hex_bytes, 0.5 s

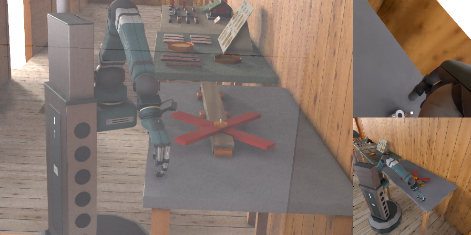R -16 657 1484, 0 100 -2, 31 -2 -95, 29, tips 15 16 125, 15 77 125, 6 44 74. Base. Camera 1509, 2 32 95, 100 -5 0

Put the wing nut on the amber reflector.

7FB7FA8BD800800800B38800800800800800800800800800800800800
